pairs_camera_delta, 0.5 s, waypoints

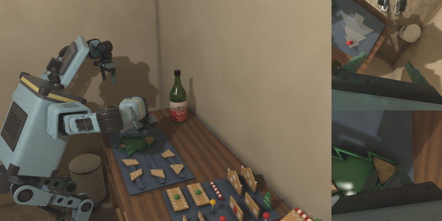R -84 147 1583, 23 84 49, 91 -36 20, 54. L -351 -183 1815, 4 90 43, -65 -31 69, 110. Base. Camera 855, -3 -90 -43

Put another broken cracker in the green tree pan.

R: position x=+0 y=-8 z=-4 grip=+5 | L: position x=+0 y=+0 z=+0
